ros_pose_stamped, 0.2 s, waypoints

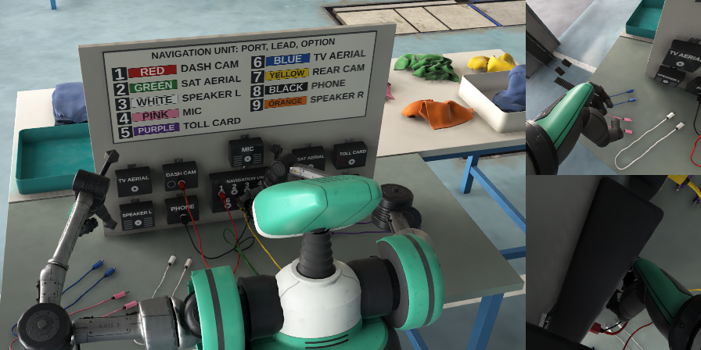R 661 7 85, 24 84 -49, 1 -50 -86, 1, tips 16 35 107, 18 57 109, 7 45 63, -10 43 55, -22 42 50. L 457 396 248, 11 -41 -91, -61 -74 26, 12, tips 17 -28 107, 17 -66 108, 6 -44 75, -10 -40 66, -22 -39 59. Base. Camera -828 367 1272, 79 -23 -57, -25 -97 3
right_pose: {position: {x: 0.6610, y: 0.0073, z: 0.0847}, orientation: {x: -0.861, y: 0.055, z: -0.107, w: 0.495}}
right_gripper: {position: 0.0010}
right_thumb: {thumb_x: 0.0164, thumb_y: 0.0351, thumb_z: 0.1065}
right_index: {index_x: 0.0182, index_y: 0.0572, index_z: 0.1092}
right_middle: {middle_x: 0.0068, middle_y: 0.0450, middle_z: 0.0632}
right_ring: {ring_x: -0.0098, ring_y: 0.0434, ring_z: 0.0553}
right_little: {little_x: -0.0218, little_y: 0.0417, little_z: 0.0505}
left_pose: {position: {x: 0.4571, y: 0.3961, z: 0.2484}, orientation: {x: 0.926, y: -0.309, z: 0.119, w: 0.179}}
left_gripper: {position: 0.0119}
left_thumb: {thumb_x: 0.0175, thumb_y: -0.0279, thumb_z: 0.1066}
left_index: {index_x: 0.0174, index_y: -0.0660, index_z: 0.1075}
left_middle: {middle_x: 0.0063, middle_y: -0.0436, middle_z: 0.0747}
left_ring: {ring_x: -0.0101, ring_y: -0.0405, ring_z: 0.0662}
left_little: {little_x: -0.0216, little_y: -0.0389, little_z: 0.0594}
base: {forward: 0.0000, left: 0.0000, turn_left: 0.000}

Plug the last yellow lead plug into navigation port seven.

right_pose: {position: {x: 0.6706, y: 0.0084, z: 0.0884}, orientation: {x: -0.860, y: 0.049, z: -0.110, w: 0.495}}
right_gripper: {position: 0.0000}
right_thumb: {thumb_x: 0.0204, thumb_y: 0.0563, thumb_z: 0.0926}
right_index: {index_x: 0.0233, index_y: 0.0356, index_z: 0.0931}
right_middle: {middle_x: 0.0067, middle_y: 0.0447, middle_z: 0.0630}
right_ring: {ring_x: -0.0099, ring_y: 0.0436, ring_z: 0.0549}
right_little: {little_x: -0.0211, little_y: 0.0408, little_z: 0.0511}
left_pose: {position: {x: 0.4593, y: 0.3967, z: 0.2469}, orientation: {x: 0.927, y: -0.309, z: 0.118, w: 0.180}}
left_gripper: {position: 0.0117}
left_thumb: {thumb_x: 0.0174, thumb_y: -0.0275, thumb_z: 0.1065}
left_index: {index_x: 0.0168, index_y: -0.0667, index_z: 0.1073}
left_middle: {middle_x: 0.0062, middle_y: -0.0433, middle_z: 0.0751}
left_ring: {ring_x: -0.0101, ring_y: -0.0405, ring_z: 0.0660}
left_little: {little_x: -0.0213, little_y: -0.0394, little_z: 0.0589}
base: {forward: 0.0001, left: 0.0000, turn_left: 0.000}
